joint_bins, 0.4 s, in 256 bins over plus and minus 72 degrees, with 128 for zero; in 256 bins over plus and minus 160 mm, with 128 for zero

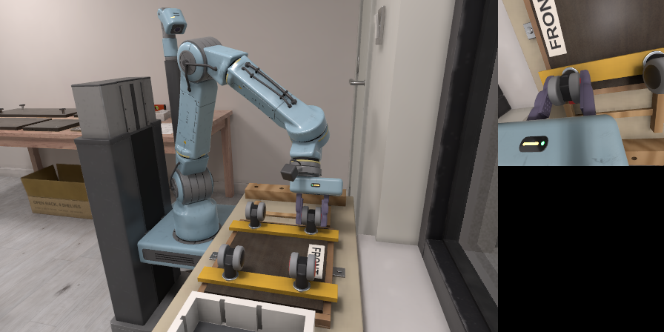R joints 46 16 24 110 -58 60 -104, 441 -282 56, 0 -47 -88, -100 1 -1, 38. Torso joints 240. Camera 503 -884 388, -26 91 -33, 96 26 -4

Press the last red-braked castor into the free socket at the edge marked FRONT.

128 128 128 128 128 127 128 101 127
